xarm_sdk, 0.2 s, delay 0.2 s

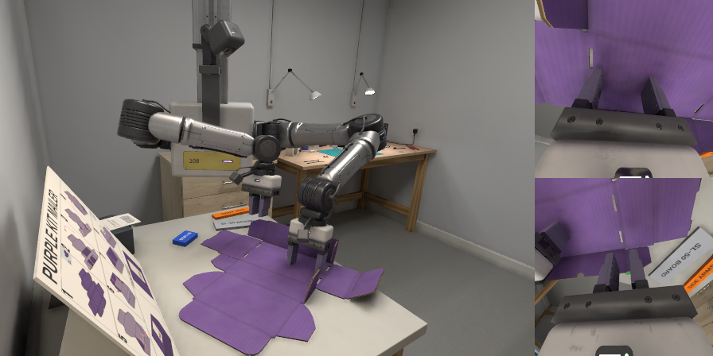R 433 154 101, 17 -8 -98, -58 -81 -3, 19. L 567 263 18, 17 -12 -98, -58 -82 0, 62. Base. Camera 1232 89 437, -95 10 -29, 9 99 4
right.set_servo_cartesian([433.1, 153.5, 100.7, -178.0, -10.6, -36.0])
right.set_gripper_position(176)
left.set_servo_cartesian([567.5, 262.9, 18.2, -180.0, -11.7, -35.3])
left.set_gripper_position(559)
base.move(0.0, 0.0, 0.0)

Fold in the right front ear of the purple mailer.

right.set_servo_cartesian([344.0, 169.4, 92.3, -176.9, -17.1, -36.8])
right.set_gripper_position(1)
left.set_servo_cartesian([567.7, 264.0, 6.4, -180.0, -11.9, -35.3])
